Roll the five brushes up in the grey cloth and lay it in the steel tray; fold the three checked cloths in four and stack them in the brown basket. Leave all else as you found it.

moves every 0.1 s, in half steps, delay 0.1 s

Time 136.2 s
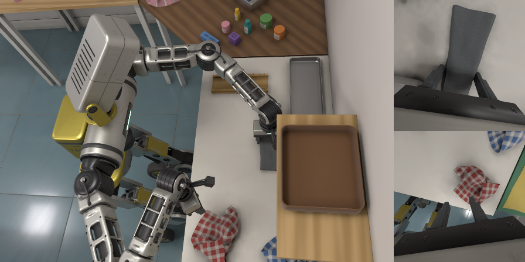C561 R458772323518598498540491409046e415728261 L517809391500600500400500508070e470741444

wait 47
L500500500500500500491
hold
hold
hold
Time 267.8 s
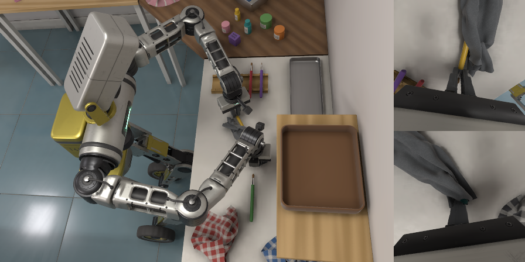C561 R504808369504600501599496490000e458742312 L487805422500600500408500462009e455738485

L494498515
L494498515
L495498513
L497498510
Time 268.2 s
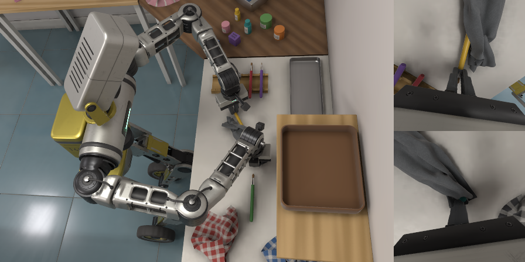C561 R504808369504600501599496490000e458742312 L486805425500600500408500462009e453738488

L499500506
L500500504
hold
hold
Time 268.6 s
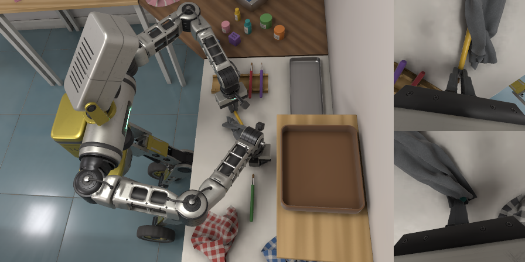C561 R504808369504600501599496490000e458742312 L485804426500600500408500462009e452738489

hold
hold
L499500502
L498500503
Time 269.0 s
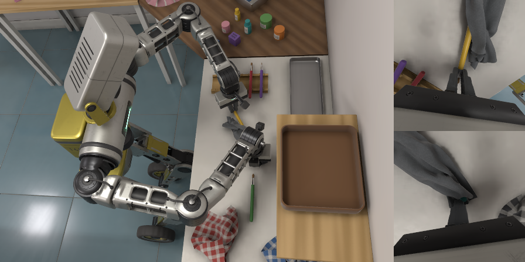C561 R504808369504600501599496490000e458742312 L485804426500600500408500462009e452738489

L496498507
L497498510
L495496513e491488511
L494496518e487492514
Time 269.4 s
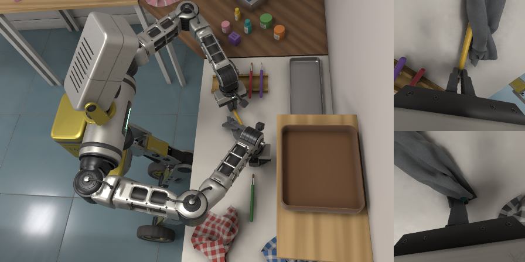C561 R504808369504600501599496490000e458742312 L484804428500600500408500462009e451737490

L493494519e487494514
L492496518
R499506497 L493496519
L493494519
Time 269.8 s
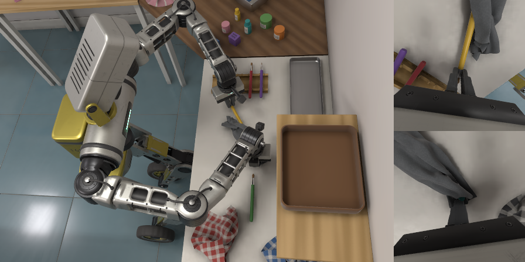C561 R504808369504600501599496490000e458743312 L483803432500600500408500462009e448736493

L492496518
L492496518
L492494521
L492494521
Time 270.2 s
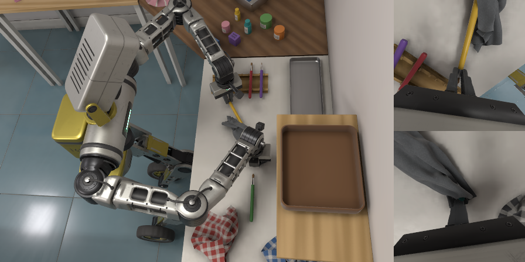C561 R504808369504600501599496490000e458743312 L481802436500600500408500462009e445735496

L492494521
L492492521
L491490523
L490490524
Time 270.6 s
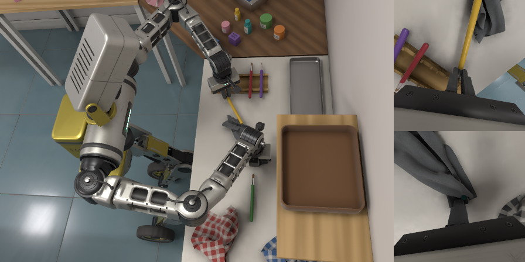C561 R504808369504600501599496490000e458743312 L479800441500600500408500462009e441735500

L489490526
L491490527
L493490528500502500500
L496492530500506500500
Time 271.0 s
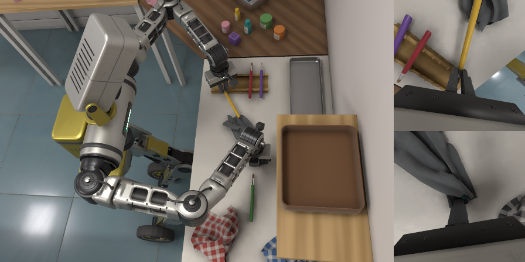C561 R504808369504600501599496490000e458743312 L477798446500600500407500462009e435734504

L502494536500512500500
L506496541500516500500
L509498544500520500500
L511498548502524501500
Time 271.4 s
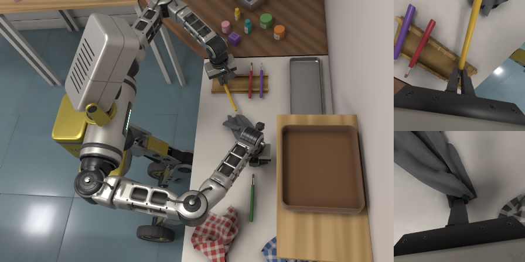C561 R504808369504600501599496490000e458743312 L478796456500600500404500473009e427734508

L513500549502524501500
L514500548500524500500e479494508
L514500548500524500500e482494508
L512500547500524500500e483498506
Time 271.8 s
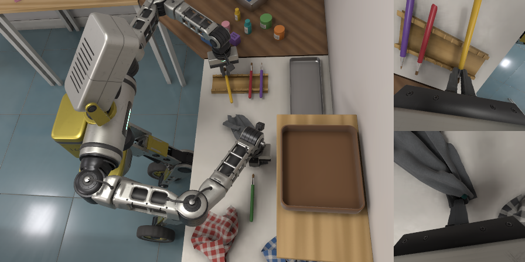C561 R504808369504600501599496490000e458742312 L480796465500600500401500490009e424734509

L510500538500520500500e485500505
L510498531501516498500
L508500521501510498500
L505500512500506500500
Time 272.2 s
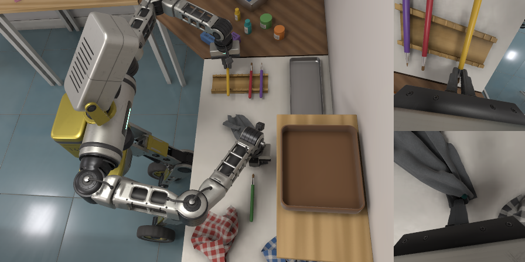C561 R504808369504600501599496490000e458742312 L482796473501600500400500504009e421733510

L503500506
hold
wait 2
L500502500500502500500
L500504500
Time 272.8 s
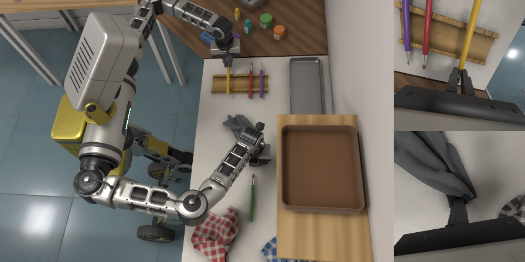C561 R504808369504600501599496490000e458742312 L483796474500600500400500505009e420733510

L500508500500502500500
L502510501
L502514501500502500500
L502518501500504500500
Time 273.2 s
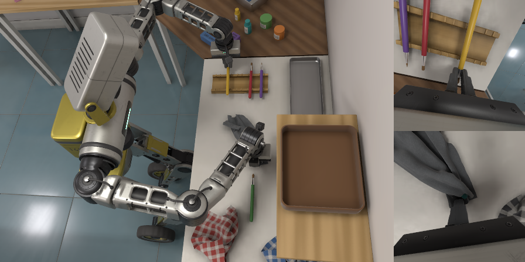C561 R504808369504600501599496490000e458742312 L483798475500600500400500507009e420733510

L501520503502506501500
L501518503
L502514501500502500500
L502512501500502500500
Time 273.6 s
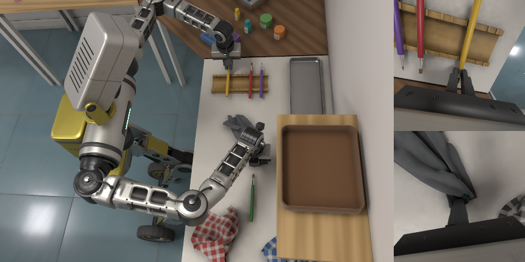C561 R504808369504600501599496490000e458742312 L483802475500600501400500510009e421734510

L500510500500502500500
L500506500
hold
hold
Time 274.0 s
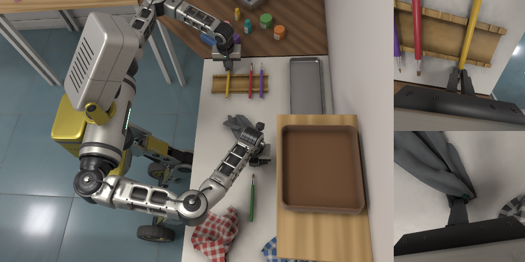C561 R504808369504600501599496490000e458742312 L483804475500600501401500511009e421735510

L502500501500502500517
hold
hold
hold
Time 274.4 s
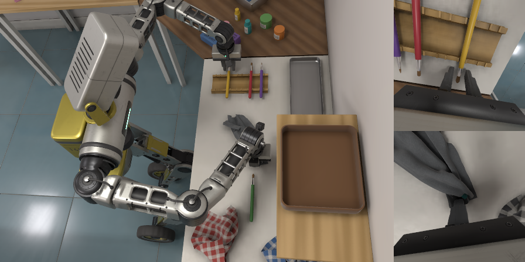C561 R504808369504600501599496490000e458742312 L483804475500600501401500512026e421735510

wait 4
L500496500
L500490500
L500482500
L499478497
L500472488
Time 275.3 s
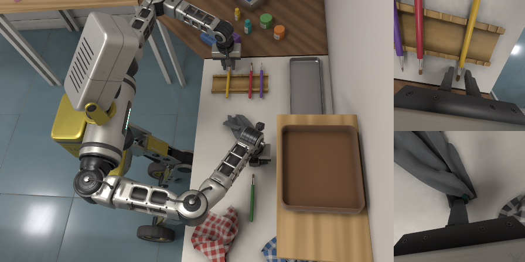C561 R504808369504600501599496490000e458742312 L483801475500600500401500512026e421734510

L504470477
L506472462
L505478447
L508482431
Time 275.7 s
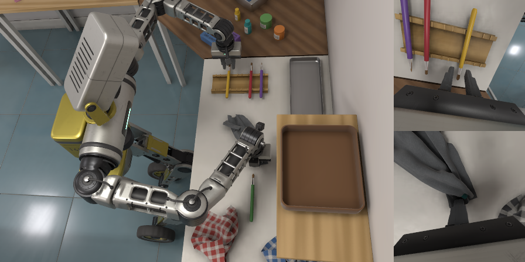C561 R504808369504600501599496490000e458742312 L483795470500600501401500512026e423733509

Re500500500 L511488418500498500500e552490475
L510492415500496500500
L509494417500492500500
L510498420500488500500
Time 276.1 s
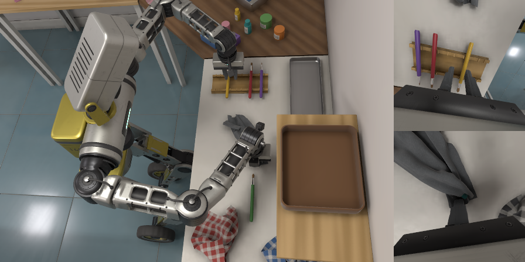C561 R504808369504600501599496490000e458742313 L485792452500600501400500510026e437732502

L510500423498484499497
L510502427497478501500
L510504432497474501500e547498456
L510506432500472500500e544494456
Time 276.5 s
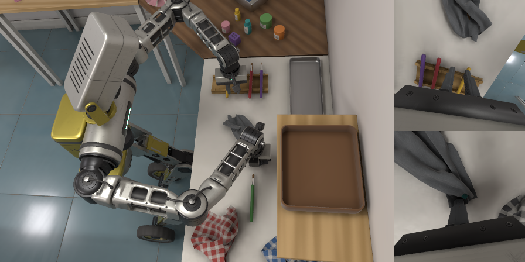C561 R504808369504600501599496490000e458742313 L487792437500600500400500498023e446732496

L510504432500472500497
L510504436500472500500
L509506438498472499500
L508506447498476499500
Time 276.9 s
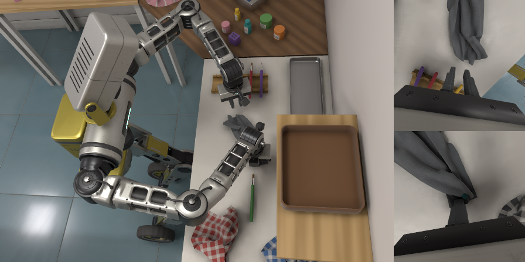C561 R504808369504600501599496490000e458742313 L489793422500600501403500477020e455732485

L506504457500482500500
L504502470500488500500
L504502481500492500497
L502500492498496499497
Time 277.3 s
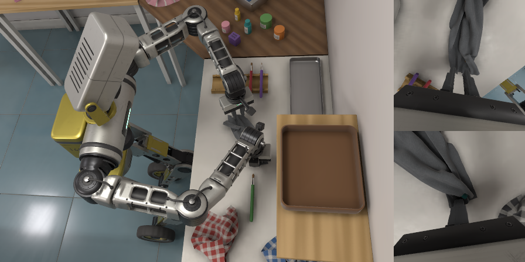C561 R504808369504600501599496490000e458742313 L491794412500600500407500463020e460733478

hold
hold
hold
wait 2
R499504497 L496502502
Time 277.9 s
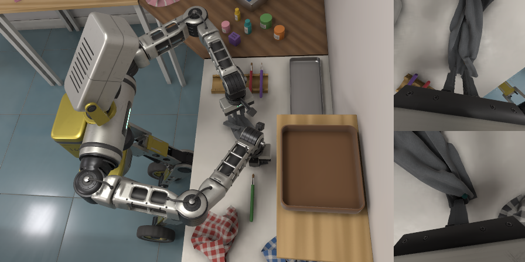C561 R504808369504600501599496490000e458742313 L491794411501600500408500461017e461733477

R499502497 L494504506502500501504
R499496497 L489506510
R499490497 L483508513500500500505
R499482497 L478512517
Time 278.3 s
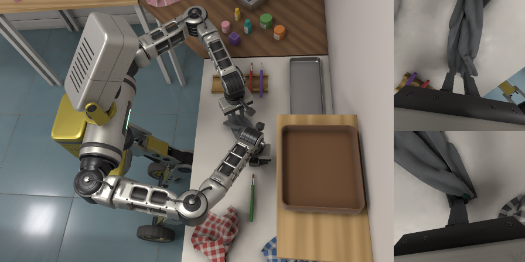C561 R504807369503600500599497490000e458741312 L489795413500600500408500461026e459733479

R499478497 L475514520500502500504
R499478497498498499500 L474514522
R500480500498494499506 L476514521
R502484501498490499500 L478516517501500503500
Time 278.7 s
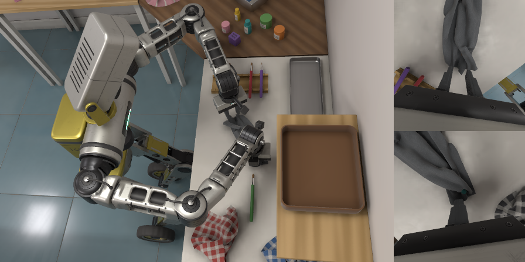C561 R503803368504600500599496490000e458740311 L484797417501600500407501462030e457734483

R503486502498486499506 L483516513
R505490503498480496500 L490516508e495496509
R509494505497474494504 L495516504500500500503e497496505
R509498505497472494500 L499514502e498504503
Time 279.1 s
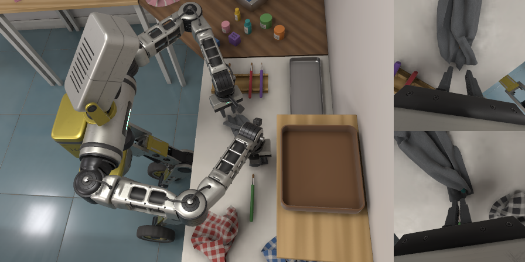C561 R504800369506600499600495501006e458738312 L481801420499600500407500462030e455735486

R510496506496470495504 L500514500
R510498506496470495500 L500516500
R510498506495470493504 L500518500
R509498505495470493500 L500516500
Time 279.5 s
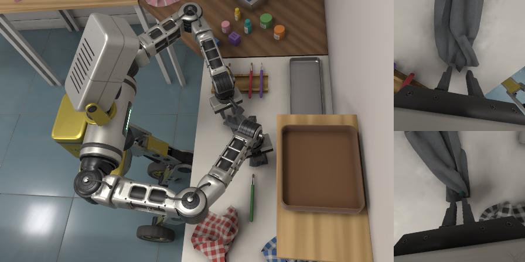C561 R507800370511599497596490526018e459737313 L480804420499600500407500462033e455737486

R509498505496472495503 L500514500
R509498505498478496500 L500514500
R506498506498482496500 L500512500
R502500504498486496500
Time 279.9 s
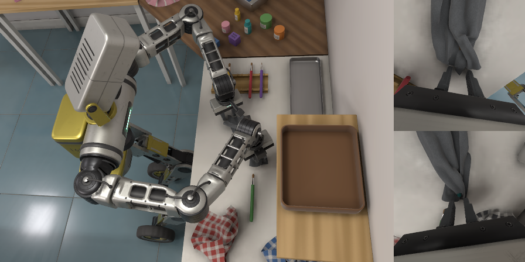C561 R508799371515599497589488544021e459737314 L480807420499600500407500462033e455738486

R502500501499492497500 L500504500
hold
R502500501500498500500
hold
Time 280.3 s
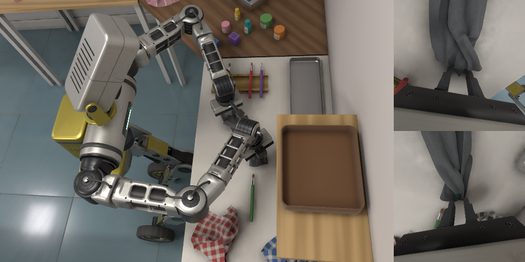C561 R509799371517599497586487549021e459737314 L480808420499600500407500462033e455738486

R500500500
L500500500500500500491
hold
L500500500500500500490
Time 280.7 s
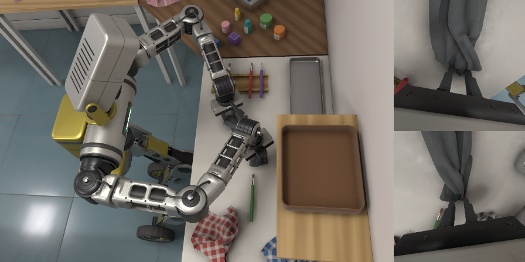C561 R509799372517599497586487550021e459737314 L480808420499600500407500462024e455738486

L500500500500500500490
hold
hold
L500500500500500500494
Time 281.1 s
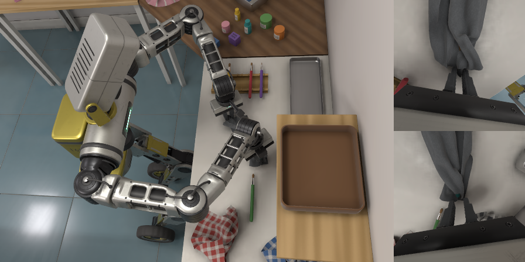C561 R509799372517599497586487550021e459737314 L480808420499600500407500462014e455738486

hold
L500500500500500500495
hold
hold
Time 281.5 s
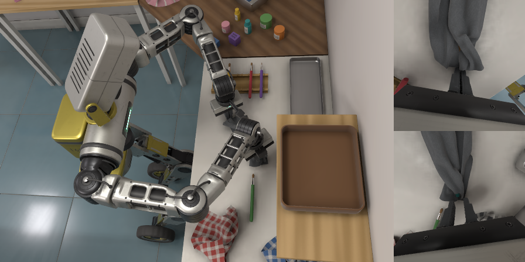C561 R509799372517599497586487550021e459737314 L480808420499600500407500462002e455738486

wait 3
R500502500
R499504502500500500497
R501508503e501496505
R500512504501502498500
R500514504
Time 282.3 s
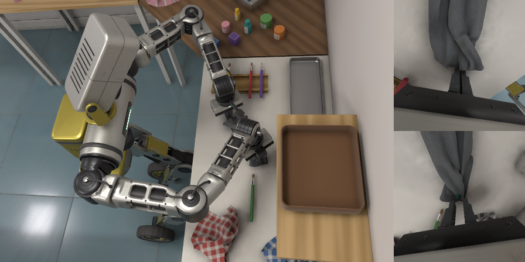C561 R509800372517599497586487550018e459737314 L480808420499600500407500462002e455738486

R499518502
R501516503502500501500
R499516502
R500514500
